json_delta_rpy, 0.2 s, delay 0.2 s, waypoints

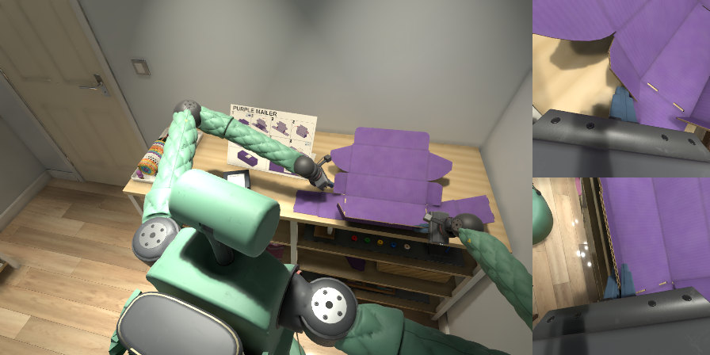R 609 -474 876, 32 50 -80, 87 18 46, 3. L 718 -103 866, 40 -51 -76, -79 -62 0, 0. Base. Camera -185 -260 1902, 60 32 -74, 40 -91 -7

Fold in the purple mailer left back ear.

{"right": {"position": {"x": -0.4, "y": 2.3, "z": -0.7}, "rotation": {"roll": 0.1, "pitch": -0.3, "yaw": 1.1}, "grip": 0.00}, "left": {"position": {"x": -0.5, "y": -56.5, "z": 17.5}, "rotation": {"roll": 0.3, "pitch": 1.0, "yaw": 3.6}}, "base": {"forward": -0.2, "left": 0.1, "turn_left": 0.0}}
